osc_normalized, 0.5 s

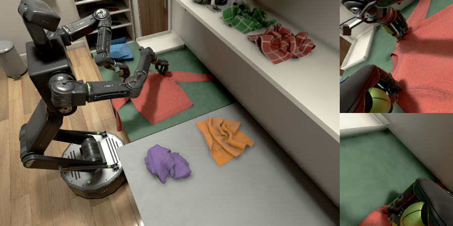R 620 64 831, 1 0 -100, 98 19 1, 0, tips 17 37 123, 23 48 125, 4 45 124, -12 47 122, -28 49 110. L 362 44 875, 0 0 -100, -93 -37 0, 0, tips 14 -59 116, 21 -64 125, 3 -67 124, -12 -63 121, -28 -85 110. Base. Camera 151 -1047 1803, 28 59 -76, 90 -43 0

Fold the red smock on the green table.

[-0.004, -0.003, 0.282, 0.000, 0.000, 0.000, 1.00, 0.000, 0.000, 0.000, 0.000, 0.000, 0.000, 0.000, 0.000, 0.000, 0.000, 0.000, 0.000, 0.000, 0.000, 0.000, 0.001, 0.004, 0.279, 0.000, 0.000, 0.000, 1.00, 0.000, 0.000, 0.000, 0.000, 0.000, 0.000, 0.000, 0.000, 0.000, 0.000, 0.000, 0.000, 0.000, 0.000, 0.000, 0.000, 0.000, 0.000]
